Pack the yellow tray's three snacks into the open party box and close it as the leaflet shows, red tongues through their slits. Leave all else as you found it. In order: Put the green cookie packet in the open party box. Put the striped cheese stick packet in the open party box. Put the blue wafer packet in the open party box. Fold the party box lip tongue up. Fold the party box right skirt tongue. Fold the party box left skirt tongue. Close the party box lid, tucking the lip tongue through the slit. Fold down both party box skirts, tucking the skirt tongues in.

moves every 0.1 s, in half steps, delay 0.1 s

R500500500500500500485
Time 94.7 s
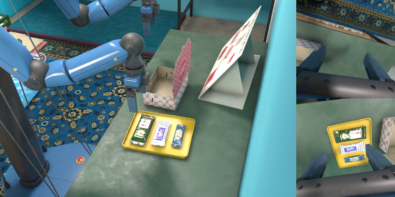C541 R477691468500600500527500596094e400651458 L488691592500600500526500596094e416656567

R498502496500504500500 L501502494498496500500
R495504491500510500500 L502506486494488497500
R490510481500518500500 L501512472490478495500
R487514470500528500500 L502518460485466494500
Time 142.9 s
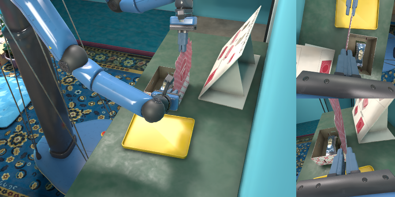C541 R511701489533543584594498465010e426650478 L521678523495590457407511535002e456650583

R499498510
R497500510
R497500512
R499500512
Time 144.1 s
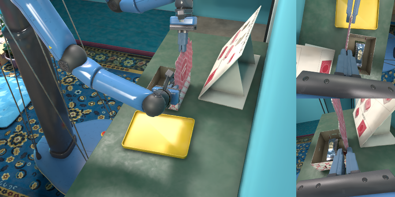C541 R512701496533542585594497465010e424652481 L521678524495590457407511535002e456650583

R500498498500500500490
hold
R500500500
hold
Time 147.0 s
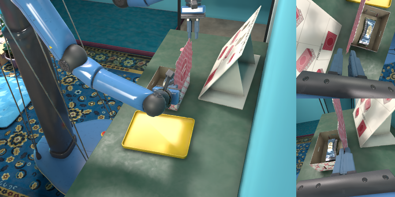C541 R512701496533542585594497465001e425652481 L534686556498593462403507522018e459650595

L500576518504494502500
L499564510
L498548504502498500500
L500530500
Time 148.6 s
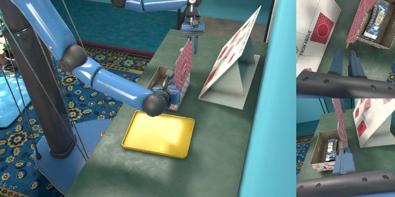C541 R512701496533542585594497465001e425652481 L535705560498594465402504518018e458651596

L499498488502502502500
L498500486
L497500488
L499500490
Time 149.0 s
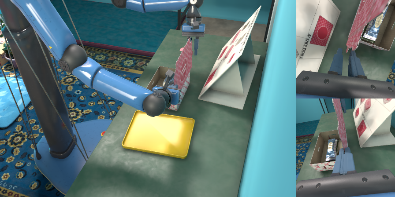C541 R512701496533542585594497465001e425652481 L535705557496594466402503520018e459650594

hold
hold
L500498500500500500482
hold
hold
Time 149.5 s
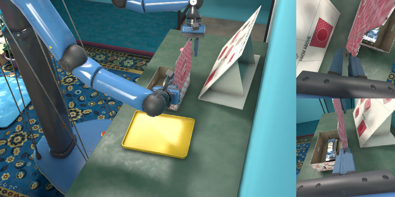C541 R512701496533542585594497465001e425652481 L535705556496594466402503520018e459650594

hold
hold
hold
hold
hold
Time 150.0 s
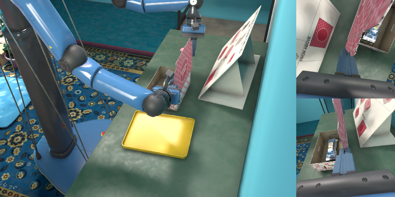C541 R512701496533542585594497465001e425652481 L535705556496594466402503520000e459650594

L500500502498498500500
L498500502498492500500
L498498500500484500500
L496498500500474500500
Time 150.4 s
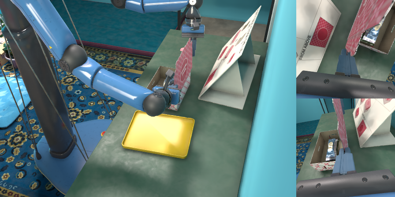C541 R512701496533542585594497465001e424652481 L534705556498594465401503514000e458651594

L494500501498468500500
L494500501498464500500
L496500500498464500500
L496500500498464500500
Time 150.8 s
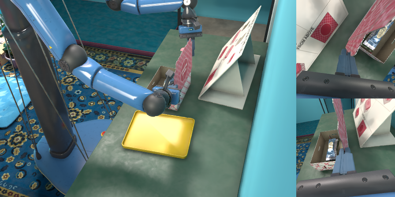C541 R512701496533542585594497465001e425652481 L533705556507593465401503488000e451654595

L496500500498464500500
L496500500498464500500
L496498498498464500500
L494498497500462500500
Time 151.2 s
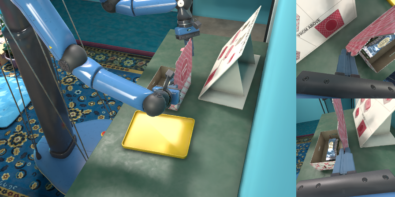C541 R512701496533542585594497465001e424652481 L532705555516593467408502461000e446656596

L496500498500464500500
L496500500498472500500
L498500500498480500518
L500500500500490500500
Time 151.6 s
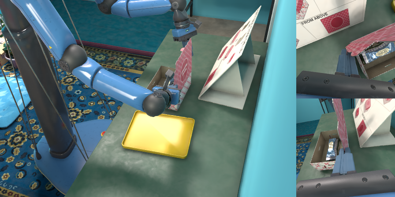C541 R512701496533542585594496465001e424652481 L532705555523593471419502441000e442658596

hold
hold
hold
hold
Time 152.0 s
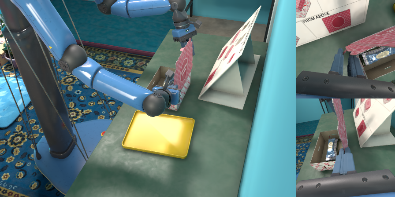C541 R512701496533542585594497465001e424652481 L532705555523593471420502441018e442658596

hold
L498498502500508500500
L497498506500516500500
L499500512500526500500
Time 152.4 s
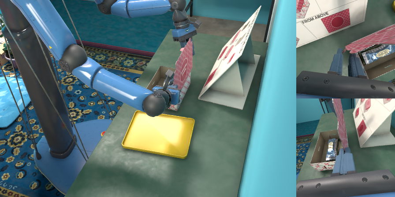C541 R512701496533542585594497465001e425652481 L531705556522593470416502446018e442658596

L500500514502534498500
L503500512502538498500
L505500509502538500500
L507498507500538500500
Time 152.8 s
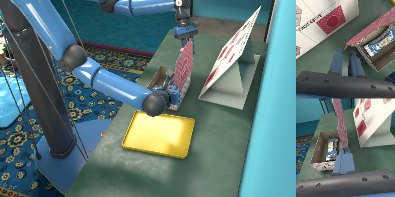C541 R512701496533542585594497465001e425652481 L532705558513593466405503470018e447656597

L509498507500538500492
L510498503502536500500
L512498501502536498500
L510500499502538500500
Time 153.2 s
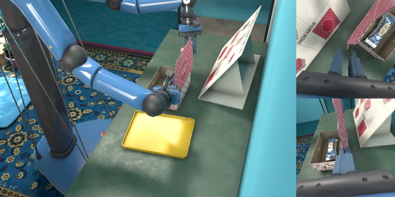C541 R512701496533542585594497465001e425652481 L534705559504593465400504499010e454653596

L510498497502538500500
L513498495502536500500
L513498495500536498500
L510498497500530498500
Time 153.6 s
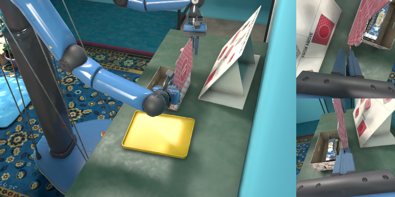C541 R512701496533542585594497465001e425652481 L537705558494594466404504527010e462648595

L506498499502520500500
L502498500502510500500
L500498500500504500500
hold
